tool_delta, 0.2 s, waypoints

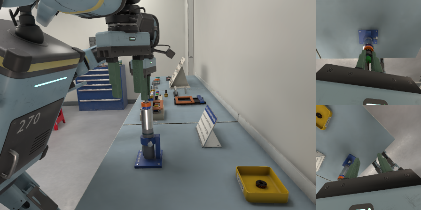R -69 90 502, 0 100 -1, -65 -1 -76, 52. L -46 155 740, -1 100 0, -28 0 -96, 16. Base. Camera 386, -1 25 97, 100 4 0

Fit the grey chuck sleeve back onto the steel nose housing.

R500500500 L500500505500500500484 B500500500
